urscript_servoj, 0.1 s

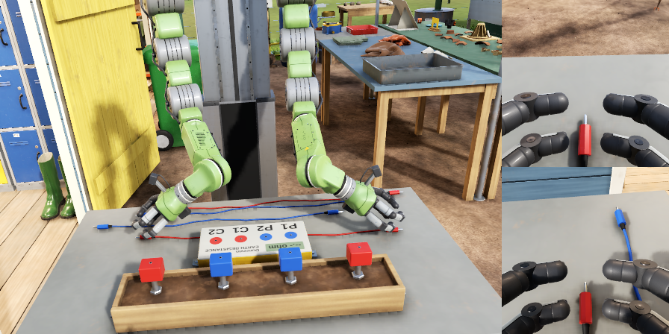R joints -17 12 20 44 -9 -121 -115, 493 -277 45, -6 -82 -57, -100 7 0, 26, tips 18 -21 131, 18 21 131, -18 21 131, -18 -21 131. L joints -2 15 17 43 -28 -96 -139, 544 389 45, 6 83 -56, 100 -7 0, 26, tips 18 21 131, 18 -21 130, -18 -21 130, -18 21 130. Torso joints 799. Base. Camera 1466 13 651, -90 1 -43, 4 100 -6
servoj([-0.2884, 0.2112, 0.3556, 0.7596, -0.1654, -2.1189, -2.0005]) # right
rq_move(202) # right
set_thumb([0.018, -0.021, 0.131]) # right
set_index([0.018, 0.021, 0.131]) # right
set_middle([-0.018, 0.021, 0.131]) # right
set_ring([-0.018, -0.021, 0.131]) # right
servoj([-0.0380, 0.2553, 0.3048, 0.7532, -0.4917, -1.6836, -2.4285]) # left
rq_move(203) # left
set_thumb([0.018, 0.021, 0.131]) # left
set_index([0.018, -0.021, 0.130]) # left
set_middle([-0.018, -0.021, 0.130]) # left
set_ring([-0.018, 0.021, 0.130]) # left
set_torso([0.799])
set_base([0.000, 0.000, 0.0000])

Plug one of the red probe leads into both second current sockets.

servoj([-0.2863, 0.2154, 0.3543, 0.7573, -0.1670, -2.1167, -2.0036]) # right
set_thumb([0.018, -0.022, 0.131]) # right
set_index([0.018, 0.022, 0.131]) # right
set_middle([-0.018, 0.022, 0.131]) # right
set_ring([-0.018, -0.022, 0.131]) # right
set_index([0.018, -0.021, 0.131]) # left
set_middle([-0.018, -0.021, 0.131]) # left
set_ring([-0.018, 0.021, 0.131]) # left
set_base([0.000, 0.000, -0.0001])
